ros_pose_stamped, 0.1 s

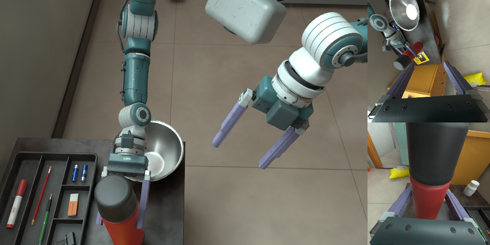R 427 -264 190, 95 -7 -32, -7 -100 0, 73. L 369 -36 382, 17 -38 -91, 25 91 -33, 80. Camera 680 -139 876, -60 0 -80, -2 100 2
right_pose: {position: {x: 0.4274, y: -0.2637, z: 0.1901}, orientation: {x: 0.812, y: -0.030, z: 0.583, w: 0.020}}
right_gripper: {position: 0.0729}
left_pose: {position: {x: 0.3694, y: -0.0363, z: 0.3818}, orientation: {x: 0.108, y: 0.971, z: -0.185, w: 0.110}}
left_gripper: {position: 0.0800}

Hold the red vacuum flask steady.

right_pose: {position: {x: 0.4293, y: -0.2599, z: 0.1932}, orientation: {x: 0.814, y: -0.014, z: 0.580, w: 0.019}}
right_gripper: {position: 0.0600}
left_pose: {position: {x: 0.3704, y: -0.0363, z: 0.3818}, orientation: {x: 0.154, y: 0.965, z: -0.179, w: 0.118}}
